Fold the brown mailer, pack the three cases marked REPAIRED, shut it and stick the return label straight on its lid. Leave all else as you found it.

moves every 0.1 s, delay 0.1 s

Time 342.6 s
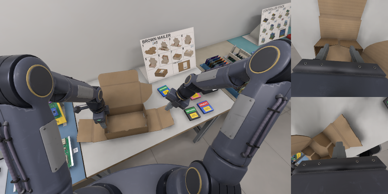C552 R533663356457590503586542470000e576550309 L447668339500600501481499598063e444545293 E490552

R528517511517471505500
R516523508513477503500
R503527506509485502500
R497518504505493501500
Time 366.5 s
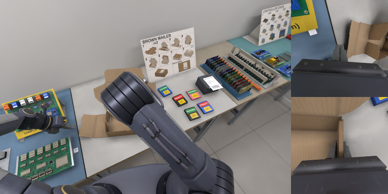C552 R505682356503586551597486519017e493560297 L403677334546585525586450509001e382569267 E490552

hold
R501500501500500500500
hold
hold
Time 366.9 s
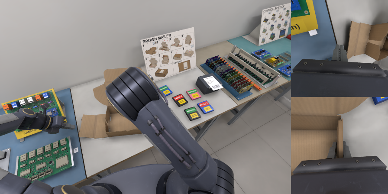C552 R505681356501587549598488519016e496558297 L403677334546585525586450509001e382569266 E490552

hold
hold
R501502498502500500506
R500499498504500503500
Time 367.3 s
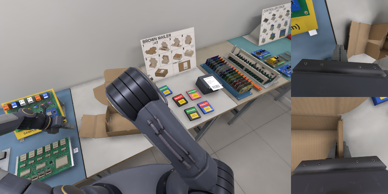C552 R505682356502587549597487519016e496559297 L403677334546585525586450509001e382569266 E490552

R500497497505501507500
R500497497504501509500
R500499499502500508516
R500499500
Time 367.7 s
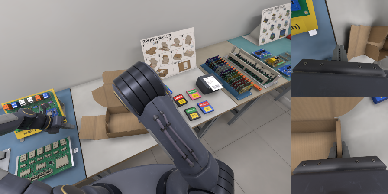C552 R505681355494585552599497517012e499557300 L403677334546585525586450509001e382569266 E490552

R500498499499499501500
R501498497493500499500
R502497496487500498500
R501495495484500498500
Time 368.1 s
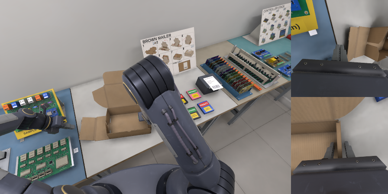C552 R505680354493589546598498517030e504555302 L403677334546585525586450509001e382569266 E490552

R502494494482500497500
R502495494482500497500
R502495495484500497500
R502496496490500498500
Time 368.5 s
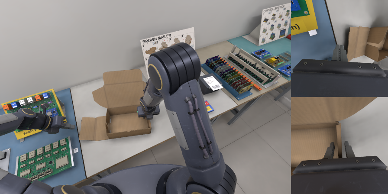C552 R505678352498598521598499518030e518550307 L403677334546585525586450509001e382569266 E490552

R501498498
hold
hold
R502499499499502501478 L513511510500503500500
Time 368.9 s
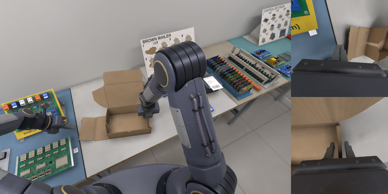C552 R505677352499599515598498518030e521550309 L403677334546585525586450509001e382569266 E490552

R502499498499503502500 L524519519500505500500
R502499500499502502500 L525510515500504500500
R501499499 L518492505
L518480501
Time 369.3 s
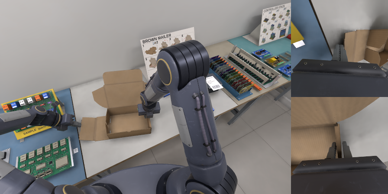C552 R506677351497599514599500515013e523550309 L411681339548585522587450504001e382573273 E490552

L521475502500501499511
L526472503
L531472504500500499534
L533474504
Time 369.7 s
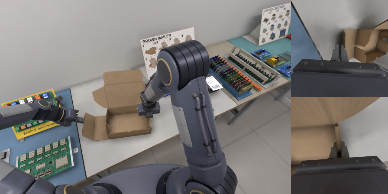C552 R506677351498599514599500515009e523550310 L420670341548585522586450504011e387566273 E490552

L533478504500500500536
L532485504
L531492505
L530499505
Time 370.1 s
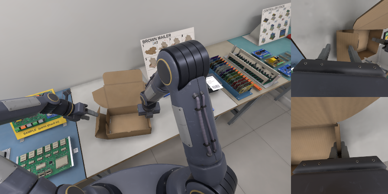C552 R506677351498599514599500515009e523550310 L434663343548585522586450504054e393559274 E490552

L529504504
L529507504
L528509504
L524510503500500502500
